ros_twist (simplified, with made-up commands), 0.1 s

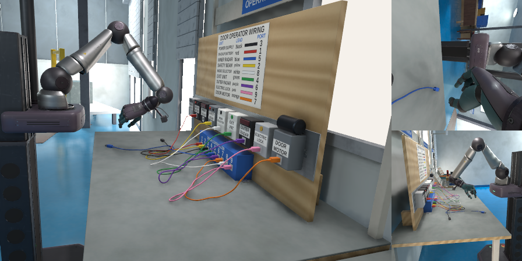R 332 68 122, -31 66 -69, -91 -42 0, 16, tips 15 25 125, 15 69 125, 6 44 74, -10 40 66, -21 40 59. Base. Camera 228 -1247 392, 32 93 -21, 95 -31 6

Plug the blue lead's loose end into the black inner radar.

twist: {linear: {x: -0.085, y: 0.091, z: -0.115}, angular: {x: 0.01, y: 0.03, z: 0.82}}
gripper: {position: 0.016}
thumb: {thumb_x: 0.000, thumb_y: 0.000, thumb_z: 0.000}
index: {index_x: 0.000, index_y: 0.000, index_z: 0.000}
middle: {middle_x: 0.000, middle_y: 0.000, middle_z: 0.000}
ring: {ring_x: 0.000, ring_y: 0.000, ring_z: 0.000}
little: {little_x: 0.000, little_y: 0.000, little_z: 0.000}
cmd_vel: {linear: {x: 0.000, y: 0.000}, angular: {z: 0.00}}
